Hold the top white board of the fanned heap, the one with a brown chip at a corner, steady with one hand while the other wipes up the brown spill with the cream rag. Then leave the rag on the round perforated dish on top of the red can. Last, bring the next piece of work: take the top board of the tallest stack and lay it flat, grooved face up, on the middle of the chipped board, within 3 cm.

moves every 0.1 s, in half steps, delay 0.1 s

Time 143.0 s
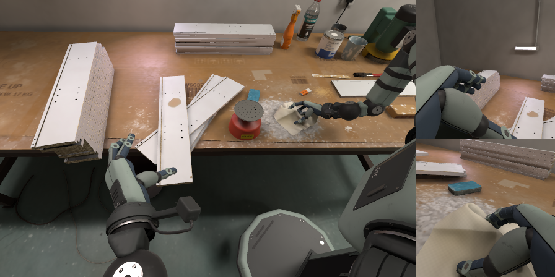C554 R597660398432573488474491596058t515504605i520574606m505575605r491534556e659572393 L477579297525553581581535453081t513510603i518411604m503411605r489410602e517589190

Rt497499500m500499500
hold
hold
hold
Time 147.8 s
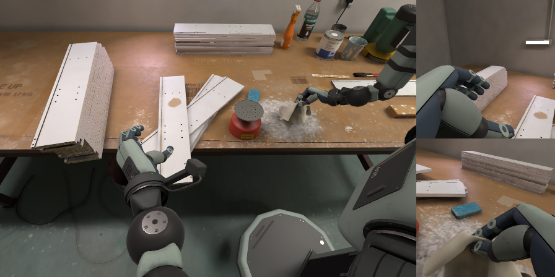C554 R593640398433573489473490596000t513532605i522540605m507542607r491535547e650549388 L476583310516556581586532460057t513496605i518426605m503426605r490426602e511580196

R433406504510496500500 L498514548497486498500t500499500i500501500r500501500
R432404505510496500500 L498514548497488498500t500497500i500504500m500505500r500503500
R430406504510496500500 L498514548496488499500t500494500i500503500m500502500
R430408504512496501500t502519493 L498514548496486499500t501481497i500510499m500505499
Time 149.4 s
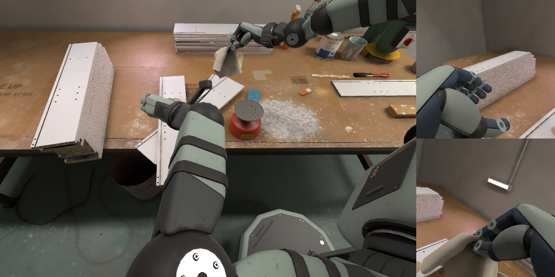C554 R517585403434575504460460583000t513533605i521540605m505540606r491536547e601521341 L472598353488566574597525493044t513489604i518433605m504433605r490432602e499551250

R387482500512496501500t505535481i493484492m498483489e448552531 L503524524496488499500
R387482500512496501500e443562531 L503528517496488499500
R390482500512496501500e440574528 L503534507496486499500
R401484500512496501500m497483488e443580525 L502532501496488499500
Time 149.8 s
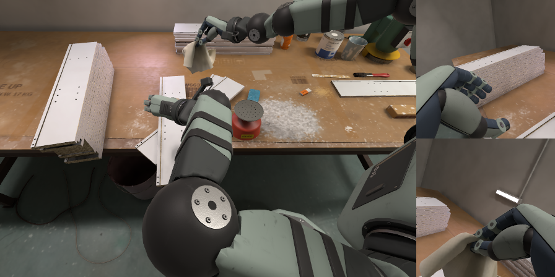C554 R492582404434575508458455579000t513534605i521540605m505540606r491536547e591531347 L471605358481569570597525502044t513489604i518433605m503433605r490432602e501552262

R414486503510496500500 L503528500496490499500
R434488499507496500500 L506522499498492499500
R465492497
Rt504533482i493485493m497483489
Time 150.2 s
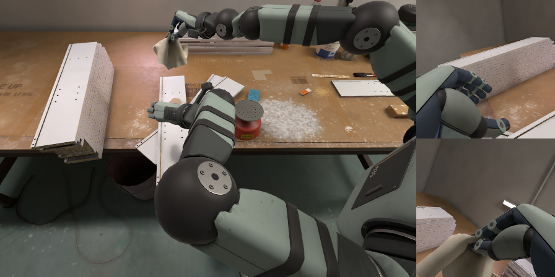C554 R472579405434575511455450574000t513534605i522540605m506540606r491536547e579547350 L471612358477571567597524509044t513489604i518433605m503433605r490432602e501555269

Rt503531484i493487493m497485490
R508498499502500501500t502523490i495490495m498489493
Rt501519493i496492497m499491495
hold
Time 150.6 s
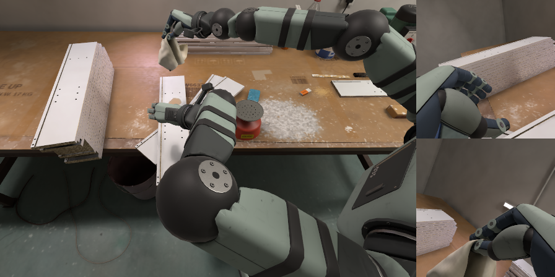C554 R471579404434574511456449574000t513534605i522540605m506540607r491536547e579549350 L471612358476571567597524509044t513489604i518433605m503433605r490432602e502555269

R503500500
hold
hold
Ri497490496
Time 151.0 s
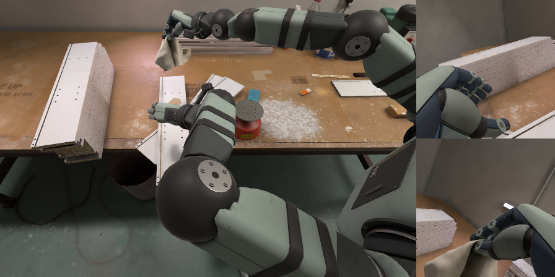C554 R471579405434574511456449574000t512534605i521541605m502540606r491536547e578549350 L471612358476571567597524509044t513489604i518433605m504433605r490432602e502555269

hold
Ri496491496
hold
hold
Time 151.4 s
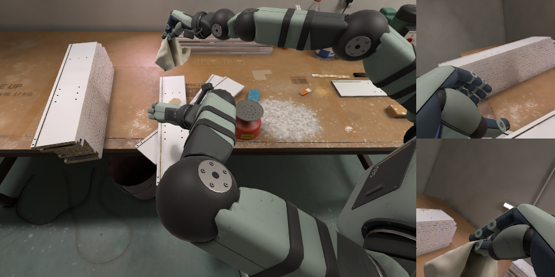C554 R471579405434574511456449574000t512534605i522540605m502540606r491536547e578549350 L471612358476571567597524509044t513489604i518433605m504433605r490432602e502555269

R506500499 L506500499
R506510499e498524503 L506510499e499518504
R504526501e496540502 L503526500e499534504
R503540500e495550504 L501540498e499544504
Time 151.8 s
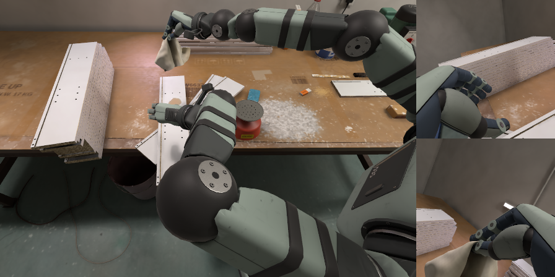C554 R471580405434574511456449574000t512534605i521540605m502539606r491536547e578550350 L472613358476571567597524509044t513489604i518433605m504433605r490432602e502556269

R503548500e497550505 L502548501e498548506
R504548498e497550505 L503548500e498548506
R506540499e496548502 L503540500e499542504
R506536499e496548502 L504536498e500542503
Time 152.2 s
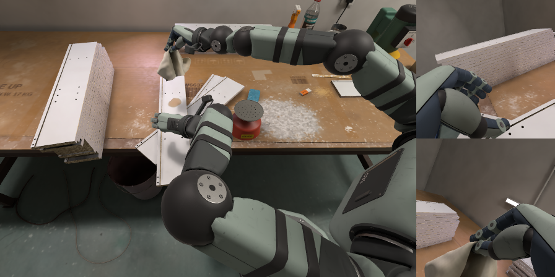C554 R470590405434574511456449574000t512534605i521540605m502539606r491536547e578559350 L471623358476571567597524509044t513489604i518433605m503433605r490432602e501565270

R504536498e498550503 L504536498e500542503
R504538498e498550503 L503536500e500544503
R504542501e498550503 L503540500e501546506
R504538501e498548503 L503538500e501542506
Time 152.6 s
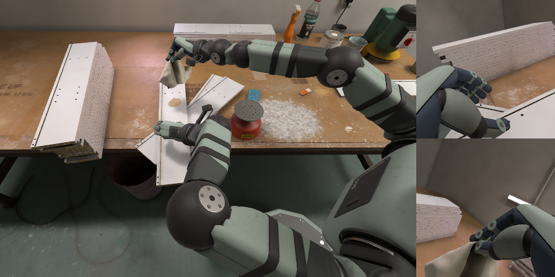C554 R471599405434574511456449574000t512534605i521540605m502539606r491536547e578568350 L471632358476571567597524509044t513489604i518433605m503433605r490432602e501574270

R504536498e498548503 L503536500e500542503
R504536498e498548503 L503536500e500544503
R504536498e496548502 L503536500e500542503
R504530501e497546500 L503528500e502538501
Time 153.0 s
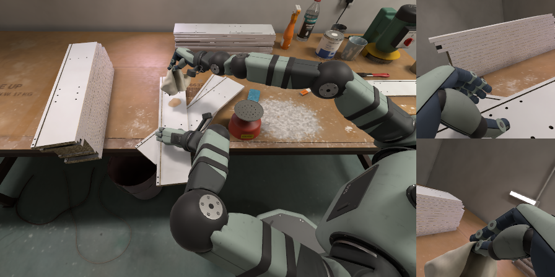C554 R471606405434574511456449574000t512534605i521540605m502539606r491536547e578577350 L471639358476571567597524509044t513489604i518433605m503433605r490432602e501583270

R504516498e499536502 L503516500e502526501
R504502498e498518503 Le500512503
Re498508503
hold
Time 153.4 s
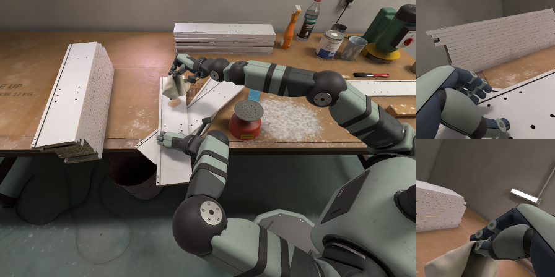C554 R471612405434574511456449574000t512534605i521540605m502539606r491536547e578583350 L471645358476571567597524509044t513489604i518433605m503433605r490432602e502588269

hold
hold
L503500500
L503506500
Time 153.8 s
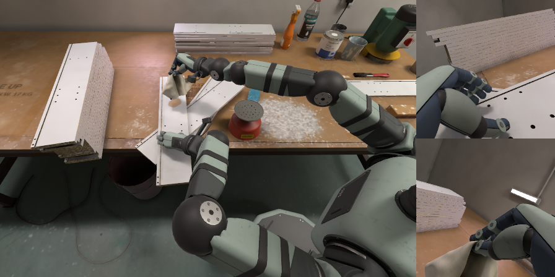C554 R471612405434574511456449574000t512534605i521540605m502539606r491536547e578582350 L471645358476571567597524509044t513489604i518433605m503433605r490432602e501588269

L503512500
L503514500
L503514500
L503516500
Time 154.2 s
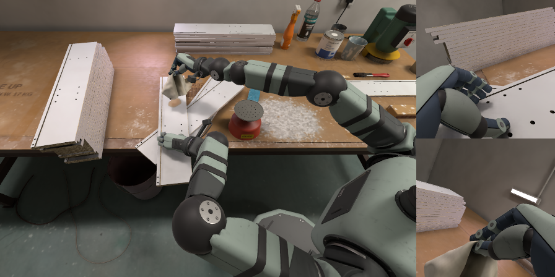C554 R471612405434574511456449574000t512534605i521540605m502539606r491536547e578582350 L471647358476570567597524509043t514488604i518433605m503433605r490432602e501589270

L501516498
Lt496503500
R502502501 L500512500t495503500
Lt494504501
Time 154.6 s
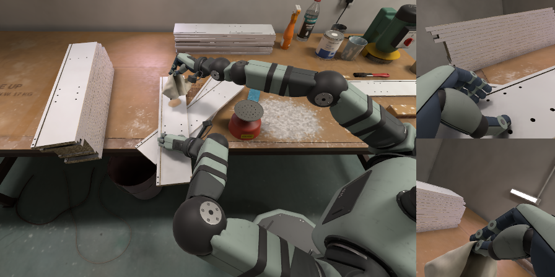C554 R471611404434574511456449574000t512534605i521540605m502539606r491536547e578583350 L472647358476570567597524509042t516487604i518433605m504433605r490431602e501590270

Lt493504501r499501500
Lt492505500
Lr499501500
L502512501t491506500
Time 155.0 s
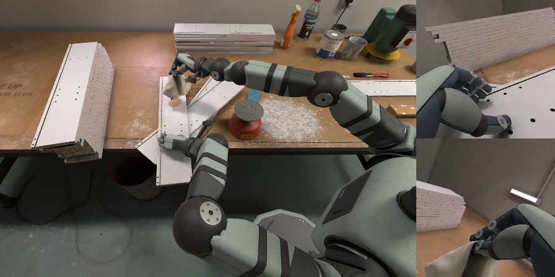C554 R471612405434574511456449574000t512534605i521540605m502539606r491536547e578583350 L472647358476570568597524509042t516487605i518433605m503433605r490432602e501590269

Lt490506500r499501500
hold
R499516502 Lt490506499
R493550507 L501512498t489507499
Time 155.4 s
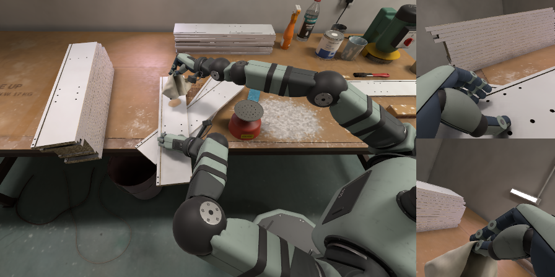C554 R471612405434574511456449574000t512534605i521540605m502539606r491536547e578583350 L472647358476570568597524509042t515487605i518433605m503433605r489432602e501590270

R489576509
R490582507 Lt489507499
R495576504 L503512500t488507499r500500501
R499574502 L503510500t488508499
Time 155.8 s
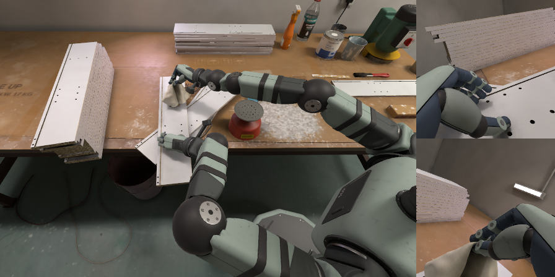C554 R469623406434574511455449574000t512534605i521540605m502539606r491536547e575592352 L471647358476570568597524510042t515487605i518433605m503433605r489432602e501589269

R501568498 Lt488508498
R503560500 L501512498496500502500t488508498
R503550500 L502510497r500500499
R503542500 Lt488508499
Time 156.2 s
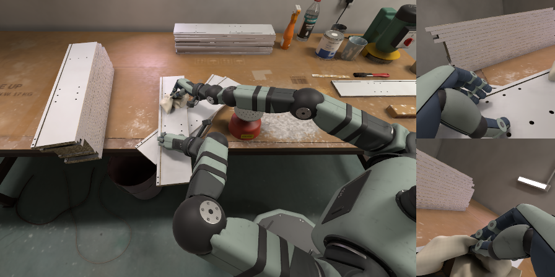C554 R468641406434574511456449574000t512534605i521540605m502539606r491536547e573600353 L471647358476570568597524510043t514488604i518433605m503433605r489432603e501589270

R503528500
R504514498500498500500 Lt488508499
R504506498t503520491m502491494
Rt503523490i495490496m502489494 Lt488507499
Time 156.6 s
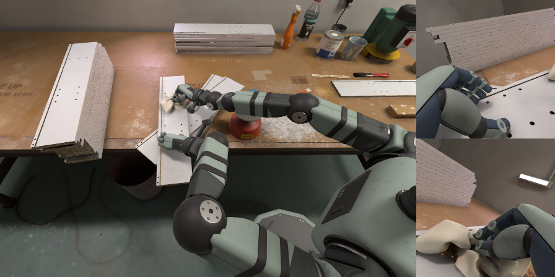C554 R468646406434574511455449573000t512534605i521540605m502540606r491536547e573604354 L471647358476570567597524510044t513489604i518433605m503433605r489432602e501589270

Rt503526488i495489495m500487492
Rt503529486i494487494m498485491
R497504490t503532483i493484492m497484489
R491506479499502502500t504534481i493482491m497482488
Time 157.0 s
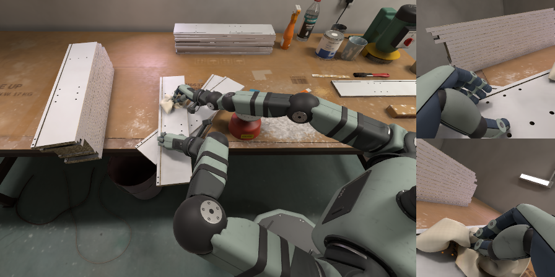C554 R468647406434574511455449573000t513534605i520541605m506540607r491536547e573604354 L471647358476570567597524510044t513489604i518433605m504433605r489432602e501589270

R479504470i493483491
R472504467
R482502484
R497502505 Lt488508498
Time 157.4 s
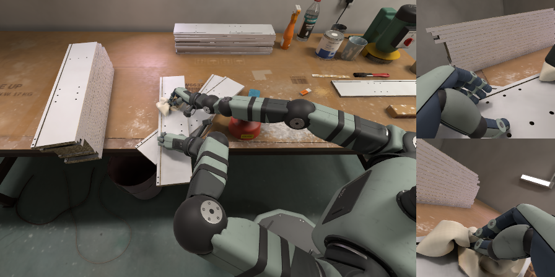C554 R464647402433574512456449574000t514535605i521542605m505540607r491536547e571609351 L471647358476570567597524510044t513489604i518433605m503433605r489432602e501589270

R510502524
R519500536
R524500539 L504510498
R524500542
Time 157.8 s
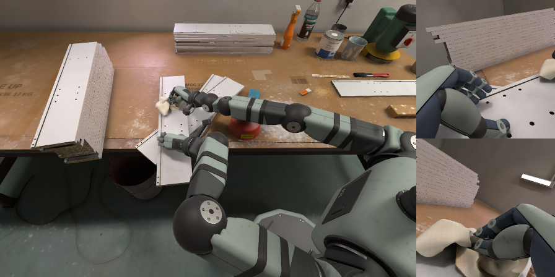C554 R464647405433574511456449574000t514535605i521542605m505540607r491536547e571612353 L471647358476570568597524510044t512489604i518433605m503433605r489432602e501589270

R523498536
R522498528
R523500509 L502512497t489507499
R523500492t502528486i494485493m498485491
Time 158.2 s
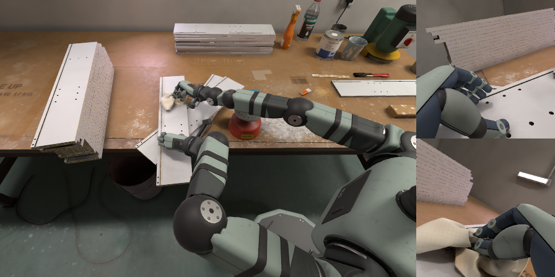C554 R469647413433574511456449574000t514535605i521542605m505540607r491536547e574611357 L472647358476570567597524510044t512489604i518433605m503433605r489432602e501589270

R519498474t501520491i495489495m498489493r500500499 L502510497t490507499
R511500461t501518493i496490496m499490495
R498500454 Lt490506499
R487500453m499490494r500500501
